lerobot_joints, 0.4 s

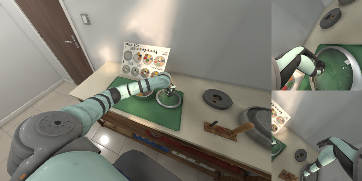R joints 139 59 -90 78 -110 104 -164, 522 -139 536, 0 0 -100, 100 0 0, 81, tips 13 -10 103, 18 89 104, 3 90 105. L joints 55 30 -43 83 60 -78 51, 596 84 61, 0 0 -100, -93 37 0, 12, tips 13 -22 104, 13 -55 105, 5 -37 59. Torso joints 262. Base. Head 32 42. Camera 119 44 569, 56 39 -73, 52 -85 -6
{"right_j1.pos": 138.5, "right_j2.pos": 58.5, "right_j3.pos": -90.3, "right_j4.pos": 77.7, "right_j5.pos": -109.9, "right_j6.pos": 103.6, "right_j7.pos": -164.3, "right_grip.pos": 100, "right_thumb_x.pos": 12.6, "right_thumb_y.pos": -10.3, "right_thumb_z.pos": 103.3, "right_index_x.pos": 17.8, "right_index_y.pos": 89.0, "right_index_z.pos": 104.3, "right_middle_x.pos": 3.4, "right_middle_y.pos": 89.6, "right_middle_z.pos": 105.3, "left_j1.pos": 55.2, "left_j2.pos": 30.2, "left_j3.pos": -43.1, "left_j4.pos": 83.2, "left_j5.pos": 59.6, "left_j6.pos": -78.4, "left_j7.pos": 51.0, "left_grip.pos": 15, "left_thumb_x.pos": 13.1, "left_thumb_y.pos": -21.6, "left_thumb_z.pos": 104.1, "left_index_x.pos": 13.2, "left_index_y.pos": -55.2, "left_index_z.pos": 104.9, "left_middle_x.pos": 5.2, "left_middle_y.pos": -36.6, "left_middle_z.pos": 58.8, "t1.pos": 262.4, "forward.pos": 0.0, "left.pos": 0.0, "turn_left.pos": 0.0, "pan.pos": 31.8, "tilt.pos": 41.9}

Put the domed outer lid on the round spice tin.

{"right_j1.pos": 138.6, "right_j2.pos": 58.6, "right_j3.pos": -90.3, "right_j4.pos": 77.8, "right_j5.pos": -110.0, "right_j6.pos": 103.6, "right_j7.pos": -164.3, "right_grip.pos": 100, "right_thumb_x.pos": 12.6, "right_thumb_y.pos": -10.3, "right_thumb_z.pos": 103.3, "right_index_x.pos": 17.8, "right_index_y.pos": 89.0, "right_index_z.pos": 104.3, "right_middle_x.pos": 3.4, "right_middle_y.pos": 89.6, "right_middle_z.pos": 105.3, "left_j1.pos": 58.4, "left_j2.pos": 32.4, "left_j3.pos": -41.0, "left_j4.pos": 87.2, "left_j5.pos": 65.5, "left_j6.pos": -85.6, "left_j7.pos": 54.2, "left_grip.pos": 0, "left_thumb_x.pos": 14.1, "left_thumb_y.pos": -37.6, "left_thumb_z.pos": 99.1, "left_index_x.pos": 15.2, "left_index_y.pos": -39.8, "left_index_z.pos": 99.8, "left_middle_x.pos": 5.2, "left_middle_y.pos": -36.6, "left_middle_z.pos": 54.8, "t1.pos": 262.5, "forward.pos": 0.0, "left.pos": -0.1, "turn_left.pos": 0.0, "pan.pos": 31.8, "tilt.pos": 41.9}
